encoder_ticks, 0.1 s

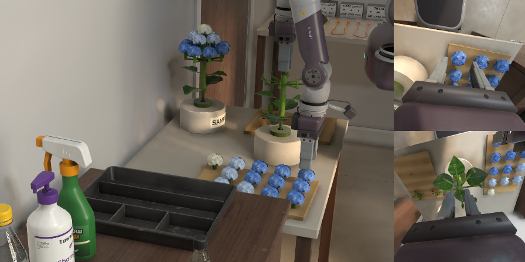R joints -32 23 19 110 0 27 32, 357 -2 985, 0 0 -100, -1 100 0, 26. L joints -3 24 68 101 0 -14 0, 253 179 803, 0 0 -100, 4 100 0, 54. Torso joints 771. Base. Camera 88 1640 1446, 28 -89 -37, -95 -30 2
1682,2311,2270,3303,2049,2355,2409,26,2011,2323,2824,3200,2052,1893,2053,54,771,0,0,2048

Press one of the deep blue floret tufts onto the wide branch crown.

1699,2292,2260,3310,2049,2381,2391,26,2011,2324,2823,3199,2053,1895,2053,54,771,0,0,2048
